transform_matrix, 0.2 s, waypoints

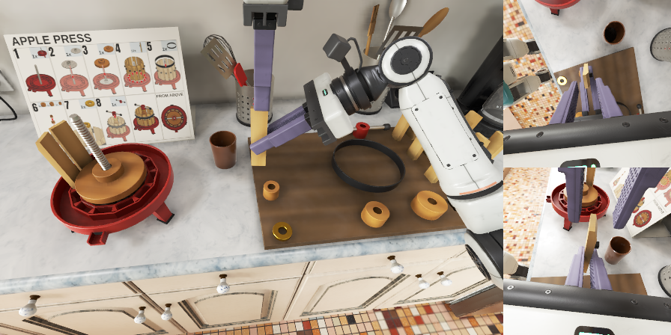R 500 -9 156, 3 79 -62, 100 -5 0, 11. L 500 -13 260, 0 0 -100, 100 -5 0, 36. Base. Head 1 46. Camera 150 1 456, 69 1 -72, 1 -100 0
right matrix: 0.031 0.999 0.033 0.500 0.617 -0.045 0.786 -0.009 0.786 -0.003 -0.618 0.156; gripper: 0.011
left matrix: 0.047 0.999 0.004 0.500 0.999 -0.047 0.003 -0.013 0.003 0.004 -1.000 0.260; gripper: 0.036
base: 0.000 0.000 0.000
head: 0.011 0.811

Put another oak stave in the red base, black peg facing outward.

right matrix: 0.031 0.999 0.033 0.501 0.610 -0.045 0.791 -0.011 0.792 -0.004 -0.611 0.162; gripper: 0.000
left matrix: 0.048 0.999 0.004 0.500 0.999 -0.048 0.003 -0.012 0.003 0.004 -1.000 0.260
head: 0.010 0.809
